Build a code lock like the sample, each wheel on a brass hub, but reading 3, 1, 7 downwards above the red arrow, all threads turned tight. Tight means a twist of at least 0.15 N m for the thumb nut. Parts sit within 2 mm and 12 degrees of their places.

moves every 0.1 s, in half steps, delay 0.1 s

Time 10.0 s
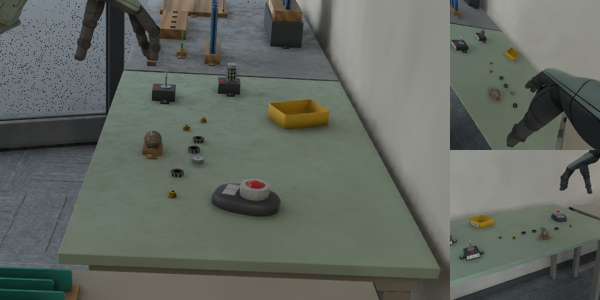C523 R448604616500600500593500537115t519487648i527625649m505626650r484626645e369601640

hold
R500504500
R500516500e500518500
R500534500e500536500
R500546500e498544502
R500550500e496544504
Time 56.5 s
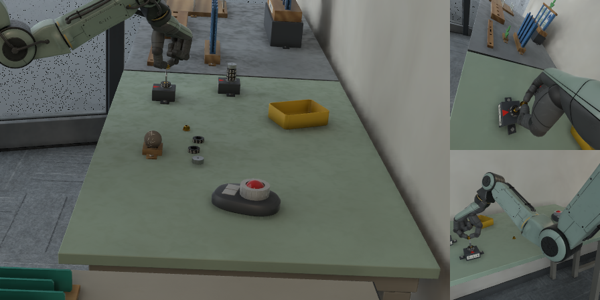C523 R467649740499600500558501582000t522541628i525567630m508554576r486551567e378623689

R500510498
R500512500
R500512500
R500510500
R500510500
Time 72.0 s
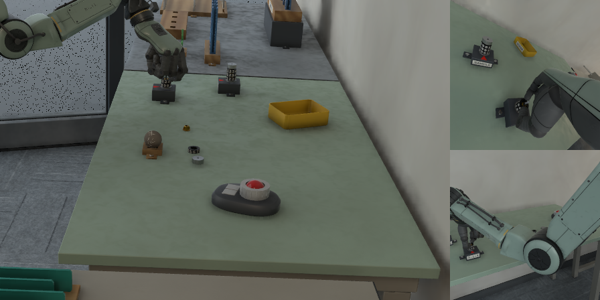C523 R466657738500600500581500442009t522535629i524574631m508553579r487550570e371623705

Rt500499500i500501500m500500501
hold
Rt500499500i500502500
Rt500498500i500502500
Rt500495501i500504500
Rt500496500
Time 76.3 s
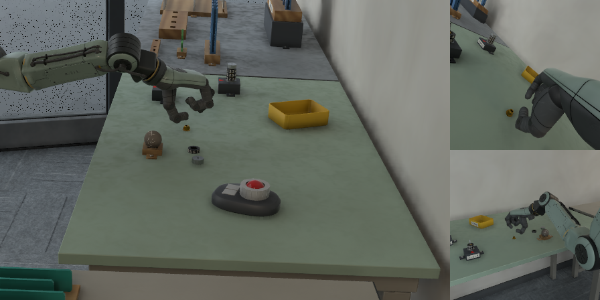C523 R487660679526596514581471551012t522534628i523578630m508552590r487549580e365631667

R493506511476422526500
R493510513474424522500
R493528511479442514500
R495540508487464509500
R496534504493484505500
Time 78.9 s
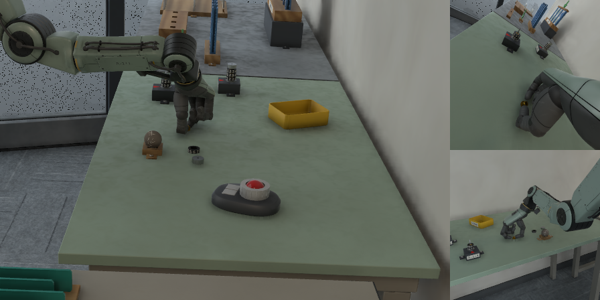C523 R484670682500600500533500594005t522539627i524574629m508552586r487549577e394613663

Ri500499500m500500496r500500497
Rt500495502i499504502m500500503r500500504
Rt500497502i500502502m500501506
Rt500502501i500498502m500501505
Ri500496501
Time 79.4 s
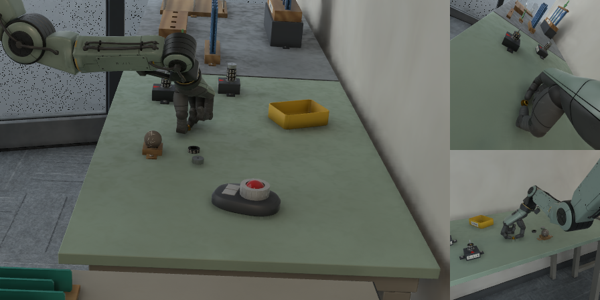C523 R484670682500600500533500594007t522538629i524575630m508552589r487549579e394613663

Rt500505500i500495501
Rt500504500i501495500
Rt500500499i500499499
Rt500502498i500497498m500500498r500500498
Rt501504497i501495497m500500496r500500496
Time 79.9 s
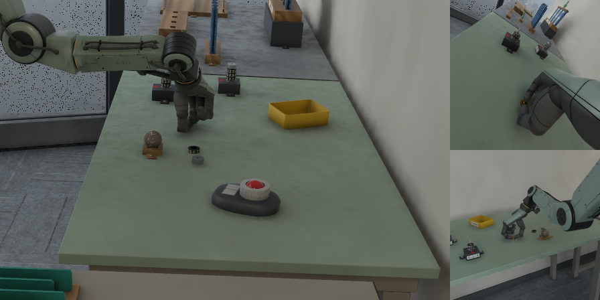C523 R484670682500600500533500594003t522540629i524572630m508552589r487549579e394613663

Rt501505497
Rt501506497i501495498m500500496r500500497
Rm500500496r500500497
Rm500500496r500500497
Rm500500496r500501497
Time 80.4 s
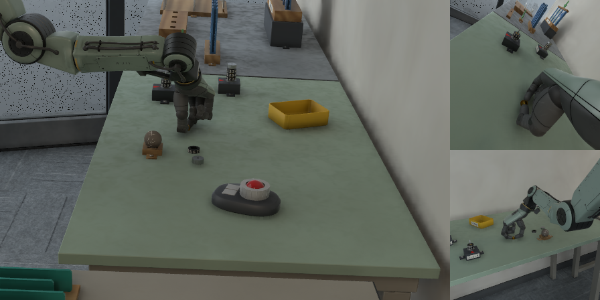C523 R484670682500600500533500594003t523540629i524571630m508553583r487549574e394613663

Rm500500496r500501497
R498496500
R498486500m500501497r500501497
R500460504t500504499i501496499
R497434510t500502499i500497499m500501499r500501499
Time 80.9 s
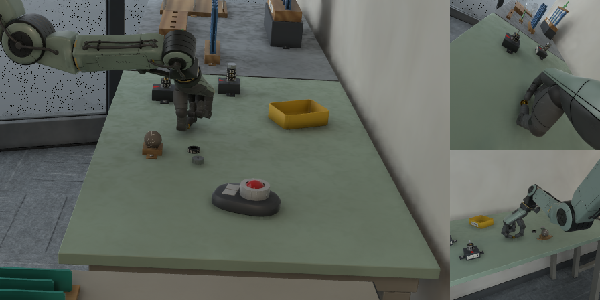C523 R484668682500600500533500594003t523540628i524572630m508553577r487550569e393613663

R489430539500506500500m500500502r500500501
R479440574502512500500t500503498
R471456598500514500500t500504498i501496498m500500501
R468468608500516502500t500505498m500500499r500501499
R466474611502516502500i501495498m500500498
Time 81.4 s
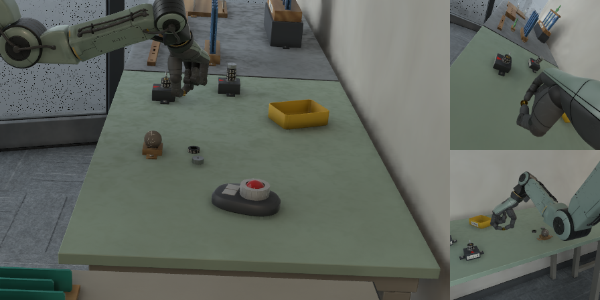C523 R478651702500600500543500590003t522540628i524571631m508554578r487551569e387619673

R466474609502516500500t501506498i501494497
R468474610500516500500r500500499
R468476610500516500500
R469490600502514500500
R474504586502512500500
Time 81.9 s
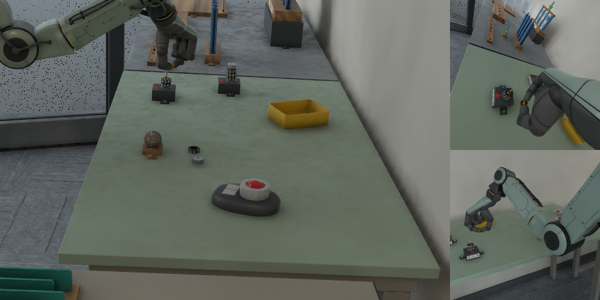C523 R469645732500600500557500582003t523540629i524571631m508554576r487551568e380623686

R483514555
R494518522m500501499
R500514502t500505498i501495498
R500506498t500503499i501497499m500500501
Rm500499502r500499502
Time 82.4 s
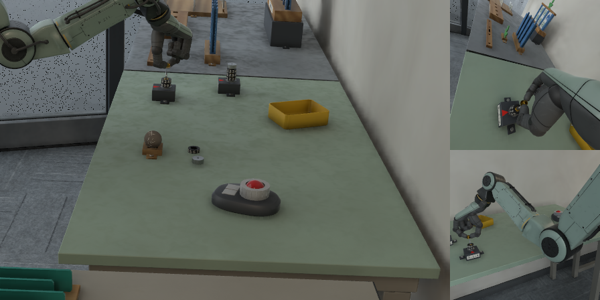C523 R467648739500600500559500581004t522540629i524571631m508554576r487551568e378624689

R500500500500502500500m500499503
Ri500497498m500499503r500499503
hold
hold
R500502498
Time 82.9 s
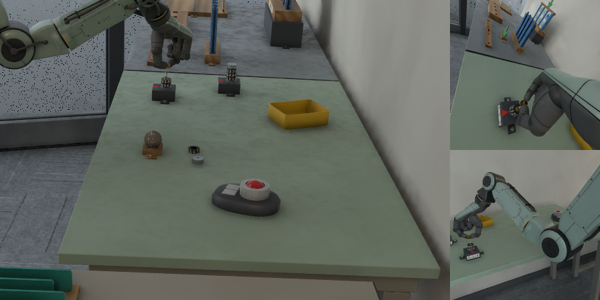C523 R467648739500600500560500580003t522540629i524571631m508553580r487550571e377624689

R500506498
R500508498
R500510500
R500510500
R500510500
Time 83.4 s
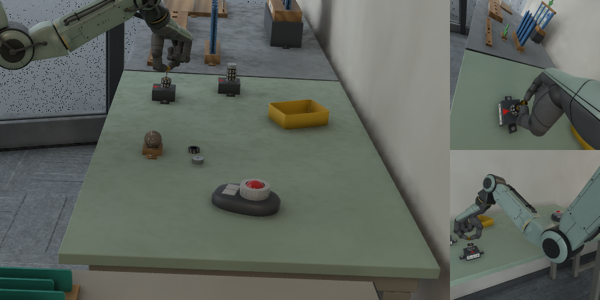C523 R467650739500600500560500580003t522540629i524571631m508553580r487550571e377624688

R500510500
R500510500
R500510500
R498510500
R498512500
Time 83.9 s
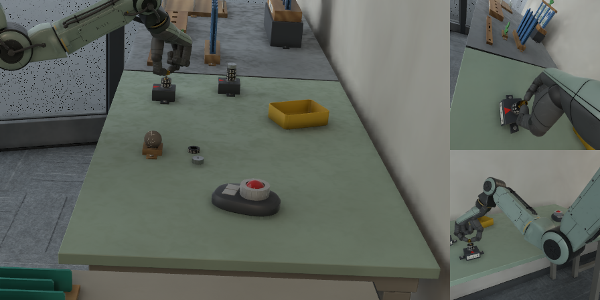C523 R467653739500600500560500580003t522540629i524571631m508553580r487550571e376625688

R500512500
R500510500
R500510500
R500508500
hold
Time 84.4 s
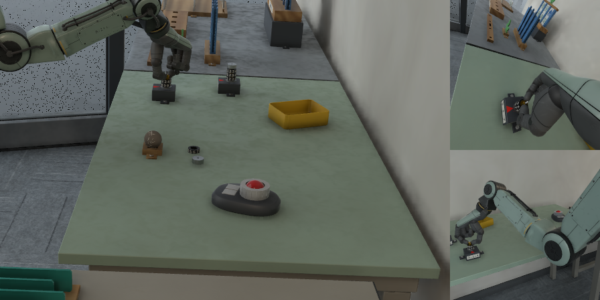C523 R467656739500600500560500580002t522540629i524571630m508553580r487550571e375625688

R500502500
hold
Rm500500501
Rt500502499i500498500
Rt500501500i500499500m500500499
Rt500499500i500501500m500500499
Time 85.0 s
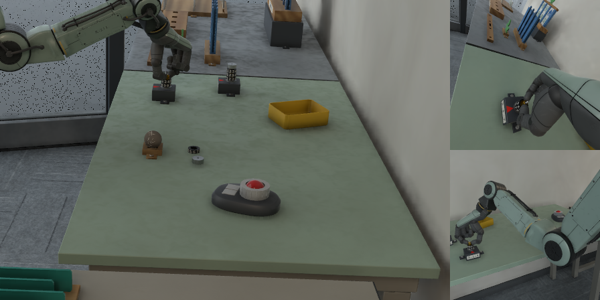C523 R467656739500600500560500580002t522540629i524571630m508553580r487550571e375625688

hold
Rt500498500i500502500
Rt500498500i500502500
Rt500495501i499505500
Rt500495501i499505500
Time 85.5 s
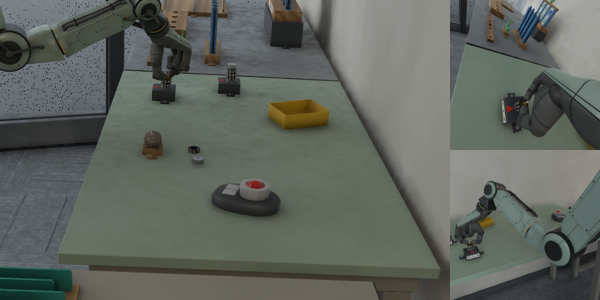C523 R467656739500600500560500580004t522539629i524572630m508553580r487550571e375625688

Rt500495501i499504501
Ri500501500
Ri500499500
Rt500501499i500499500m500500504r500499504
Rt500502499m500500507r500499506
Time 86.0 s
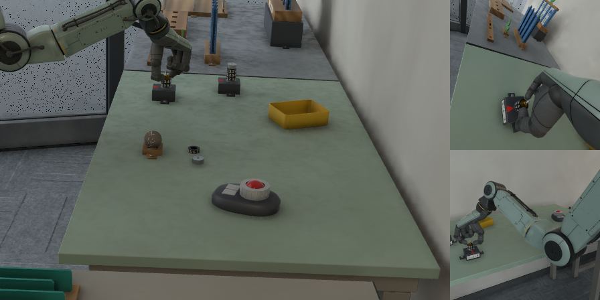C523 R467656739500600500560500580012t522533629i523577630m508553580r487550571e375625688

Ri500501500m500500507r500499506
Rm500500505r500499504
R500496500t500498500i499504500
R500486500t500494501i499507500m500500502r500500501
R500468500t500494501r500500501
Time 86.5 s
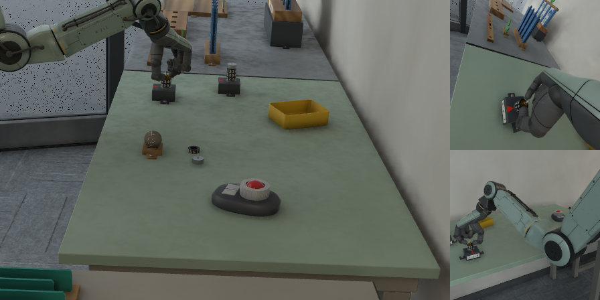C523 R467656739500600500560500580011t522535628i523578630m508552588r487548579e375625688

R500440498t500496500
R506428478502504498500
R520446435507512493500
R529476400513518491500
R532500382515520489500
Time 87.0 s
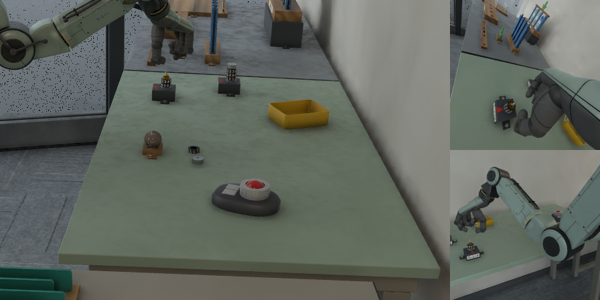C523 R469642733503600502563496578020t522529629i523584630m508552589r487548580e378624686

R535512379513520487500
R535516379513522487500
R533516380511524485500
R533516380511522485500
R533516380509522485500
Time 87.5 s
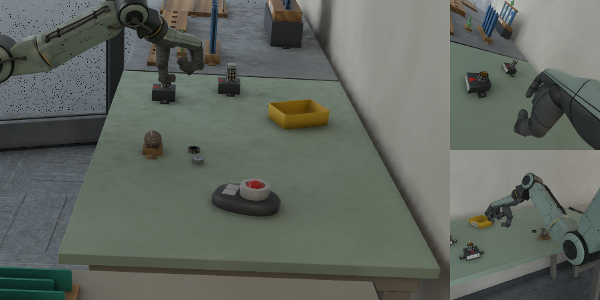C523 R479644700517598514576478561020t522529629i523584630m508552589r487548580e371629672

R535516381510522483500
R534516383510522483500
R532516382508524483500
R532518382508524483500
R532518386506522482500
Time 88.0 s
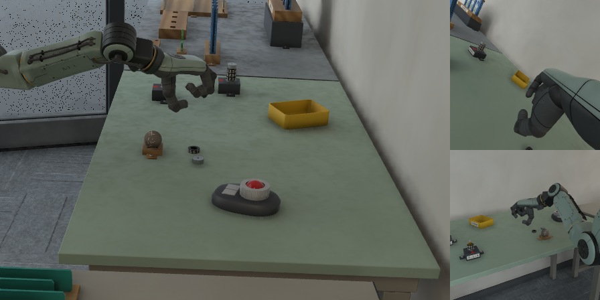C523 R489648667535592518582460542020t522529629i523584630m508552589r487548580e367630662

R529524402503520484500
R517538439503512490500
R508542473500506496500
R503526492
R502508500
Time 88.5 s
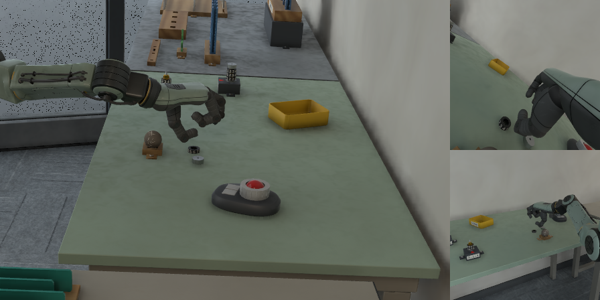C523 R496657645547587516582450528020t522529629i523584630m508552589r487548580e366629656

hold
hold
hold
R493504505497510514500
R489508509492518527500
R489508509491524535500
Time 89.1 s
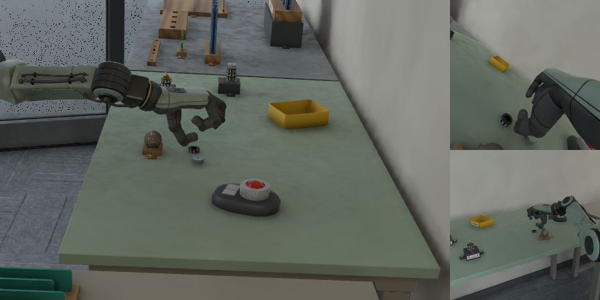C523 R495658645544589514585454526020t522529629i523584630m508552589r487548580e366629657

R489508509492526539500
R489508509492526539500
R491516507495526538500
R492534505497524534500
R494540503498516526500
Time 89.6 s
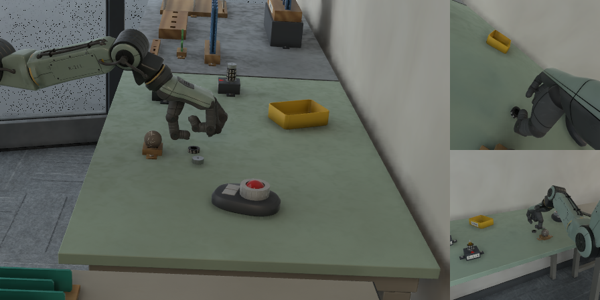C523 R491662647512599501599488505020t522529629i523584630m508552589r487548580e373627661

R496530502
R498514500
R498506500500500500500
hold
hold
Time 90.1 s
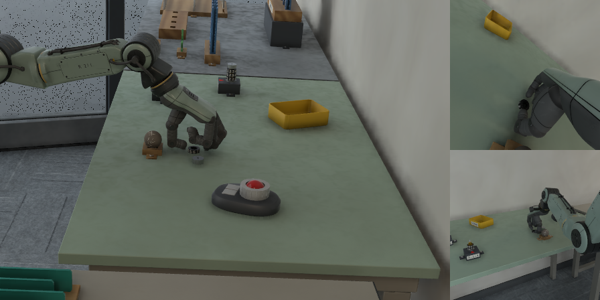C523 R489668647500600500600500498020t522529629i523584630m508552589r487548580e376625662

hold
hold
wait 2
Rt500503500i500497500
Rt500505500i500495500
hold
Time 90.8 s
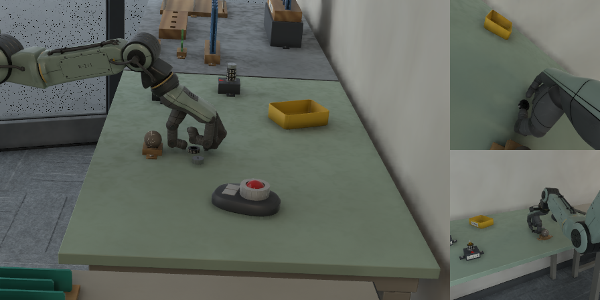C523 R489669647500600500600500498016t522531629i523581630m508552589r487548580e376625662

Ri500495500
Ri501495500
Rt500501500i501495500
Rt500503500i500495500
Rt500504500i500495500
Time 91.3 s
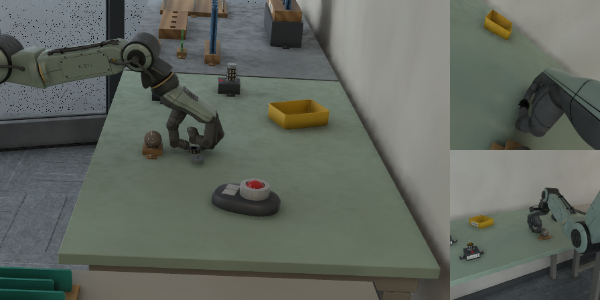C523 R489668647500600500600500498010t522534629i524574630m508552589r487548580e376625662

Rt500500499i500499500
Rt501502498i501498498m500500499r500500499
Rt501505497i501496497m500500496r500500496
Ri501495498
Rt500506498i501494498m500500496r500500496
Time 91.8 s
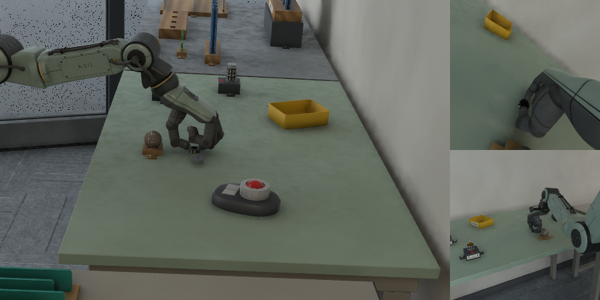C523 R489668647500600500600500498009t522535629i524574630m508552587r487548577e376625662

Rm500500496r500500497
Rm500500496r500500497
Rm500500496r500501497
hold
R500496500m500500496r500501497
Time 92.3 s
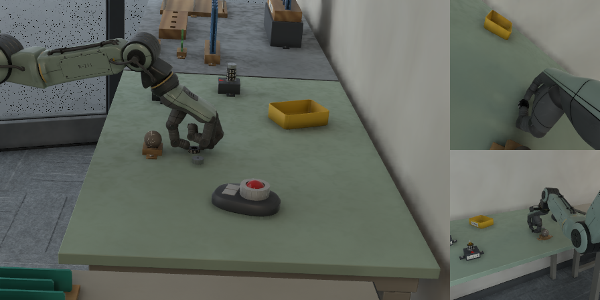C523 R489668647500600500600500498009t522535629i524574631m508553580r487549572e376625662

R500488500
R499470506m500501497r500501497
R497442516
R490432541500496500500
R481446579500492500500r500502499
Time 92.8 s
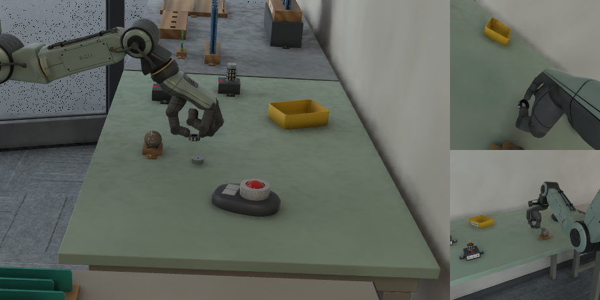C523 R489659650501600500600499498009t522535629i524574631m508553576r487550568e377625662

R473466606500490502500
R470474618500490502500
R471478620500490502500
R472482618500490500500
R472482618502488500500
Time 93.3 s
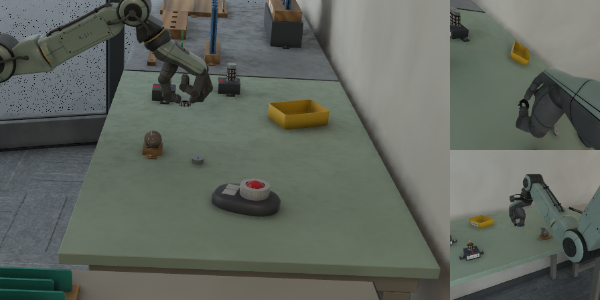C523 R481650683501600499600499508009t522535629i524574631m508554576r487552567e372628674

R470480618502488502500
R470480618502490502500
R472480618502490500500
R472480616500488500500
R470480616500488500500
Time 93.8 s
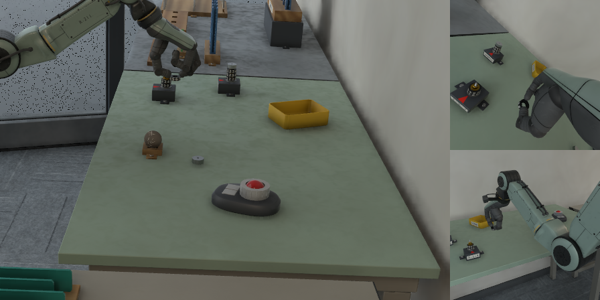C523 R473644716501600499598499519009t522535629i524574631m508554576r487552567e371628685

R470488612502490502500
R475502604502492502500
R481514579502492500500
R491520537
R497518508
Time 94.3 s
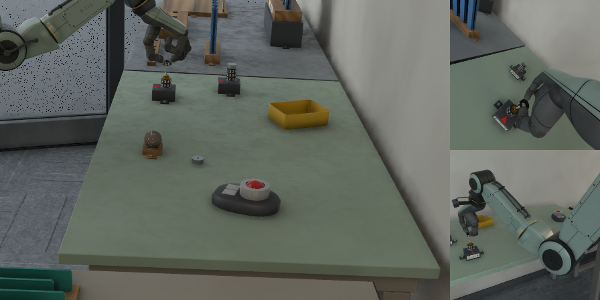C523 R467645739500600499597500526009t522535629i524574631m508554576r487552567e370627694

hold
R500502498
hold
hold
hold
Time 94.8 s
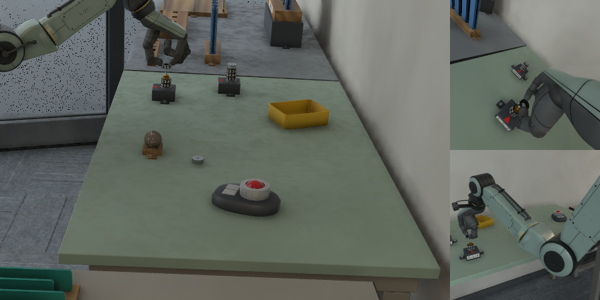C523 R467647739500600500597500526009t522535629i524574631m508554576r487552567e369627693

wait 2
R502502500500504500500
R502506500500508500500
R500510500500510500500
R500512500
R500510498
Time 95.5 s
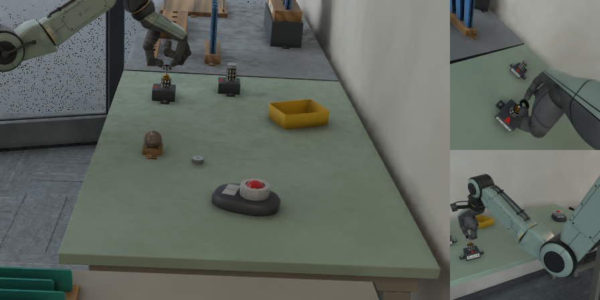C523 R467648739500600500598500521009t522535629i524574631m508554576r487552567e368628694

R500510498
R500510500
R500510500
R500508500
R498510500
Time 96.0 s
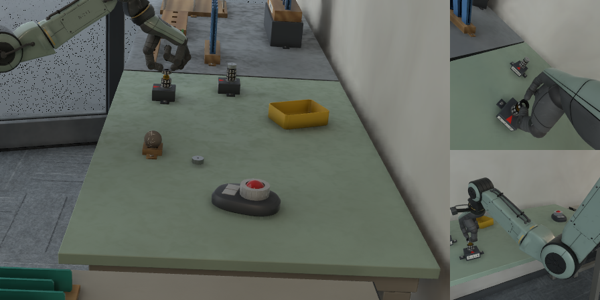C523 R467651739500600500598500521009t522535629i524574631m508554576r487552567e367628693

R498510500
R500510500
R502508500
R500510500
R500508500
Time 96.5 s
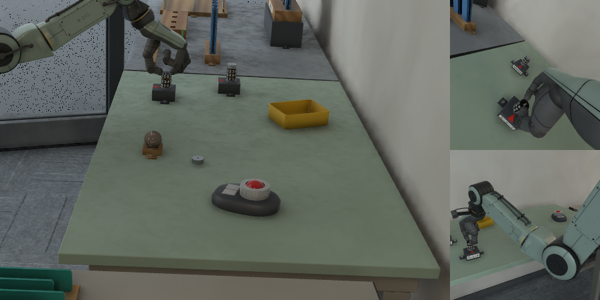C523 R467653739500600500598500521009t522535629i524574631m508554576r487552567e367629693

hold
hold
Rt501503498i500497499
Rt500501500i500499500
Rt500499500i500501500
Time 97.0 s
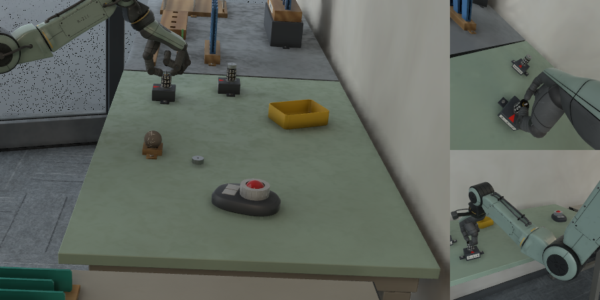C523 R467654739500600500598500520009t522535629i524574631m508554576r487552567e366629693

hold
Rt500498500i500502500
Rt500498500i500502500
Rt500495500i500504500
Rt500498500i499505500m500499504r500498504
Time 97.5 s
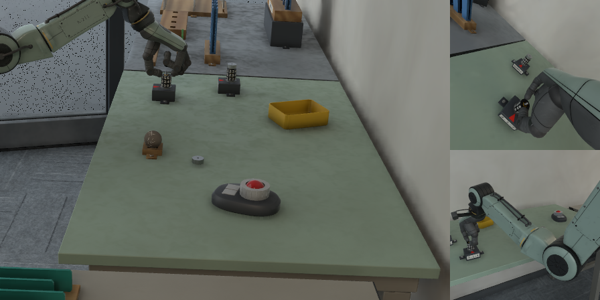C523 R467655739500600500598500521012t522533629i524576631m508554576r487552567e366629693

Rm500500507r500498506
Rt500502500m500500507r500499506
Rm500500507r500499507
Rm500499506r500499506
Rm500500505r500499505
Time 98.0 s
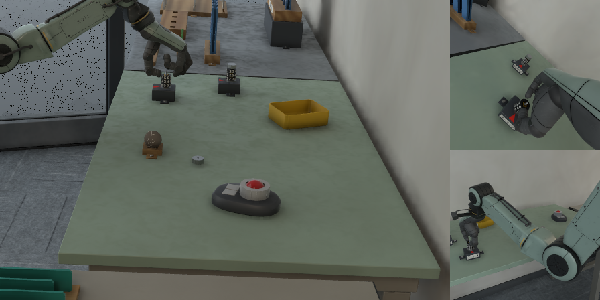C523 R467654739500600500598500521016t522532629i523581631m508553585r487550575e366629693

Rr500499502
hold
R500496500t500497500i499503500
R500486500t500496500
R500464496
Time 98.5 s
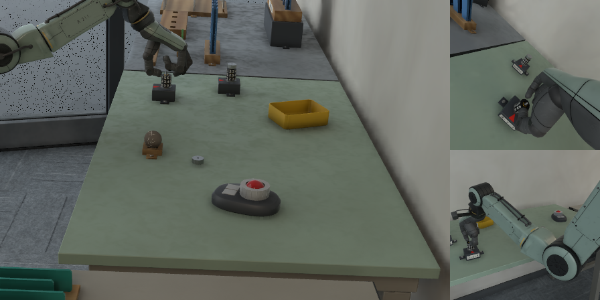C523 R467654739500600500598500521016t522532629i523581631m508553589r487548579e366629693

R503434490
R509432465500504496500
R519462421501510490500
R526492388501512486500
R529506374501514484500
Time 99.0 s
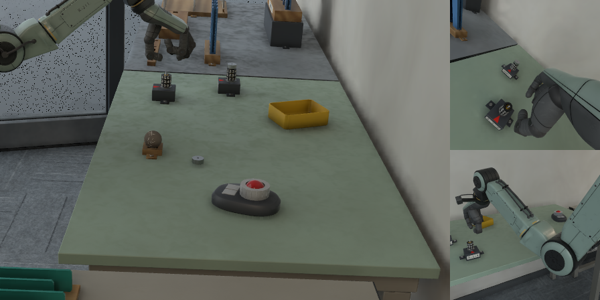C523 R469641730504600501598496517020t522529629i522584631m508553589r487548579e369628691

R529512374502514482500
R529514378502514482500
R529514378499516484500
R529514376499516484500
R529514376500514482500
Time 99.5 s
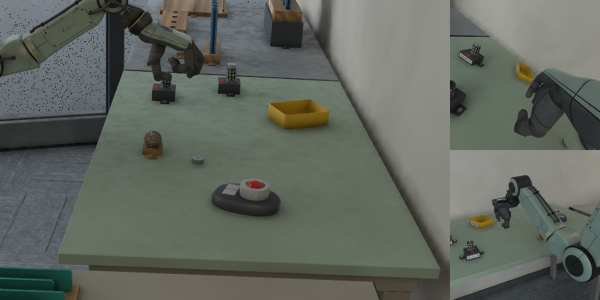C523 R478644696520598501598480504020t522529629i522584631m508553589r487548579e361633678

R529514378500514482500
R529514378498516482500
R529514378497516484500
R531514378497514484500
R531514380496514482500
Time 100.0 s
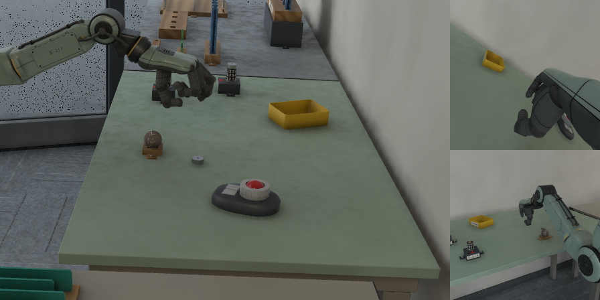C523 R487647658536593496592464489020t522529629i522584631m508553589r487548579e358634668

R531516380496516482500
R530516382495516484500
R525524402495512486500
R515540439497508490500
R509540471
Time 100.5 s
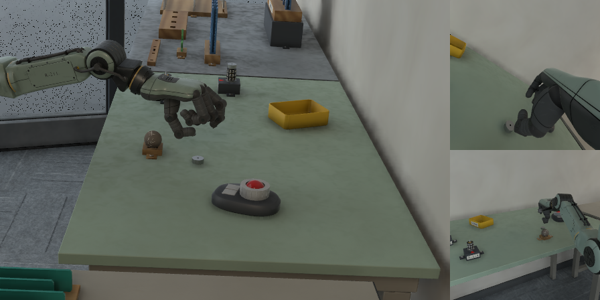C523 R495652629548587489585451480020t522529629i522584631m508553589r487548579e360633662

R505522492
hold
hold
R500500500
hold
